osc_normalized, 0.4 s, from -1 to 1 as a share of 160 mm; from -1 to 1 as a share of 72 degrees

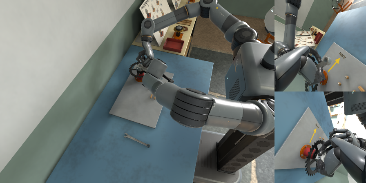R 581 -161 941, 53 45 -72, -78 59 -21, 3, tips 16 31 109, 25 56 109, 6 44 69, -13 41 61. L 488 -105 940, 32 -14 -94, 19 98 -8, 4, tips 17 -31 107, 25 -59 109, 6 -45 63, -14 -43 56. Camera 402 590 1682, 16 -59 -79, -97 -23 -3

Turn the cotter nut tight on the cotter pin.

[-0.001, 0.001, -0.002, 0.098, 0.220, -0.002, 0.99, 0.000, 0.000, 0.000, 0.000, 0.000, 0.000, 0.000, 0.000, -0.017, 0.000, 0.003, -0.009, 0.000, 0.000, 0.000, 0.000, 0.000, 0.000, 1.00, 0.000, 0.000, 0.000, 0.000, 0.000, 0.000, 0.000, 0.000, 0.000, 0.000, 0.000, 0.000]
